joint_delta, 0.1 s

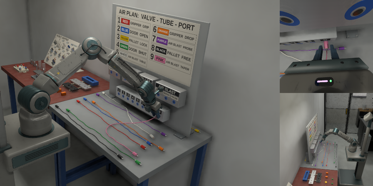R joints -6 54 -49 94 86 44 -83, 669 -247 949, 50 -2 -87, -5 -100 0, 26. Torso joints 573. Base. Camera -425 -1118 1686, 67 62 -40, 70 -71 8

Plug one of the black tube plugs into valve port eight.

R477446488564486498471500 B500500500
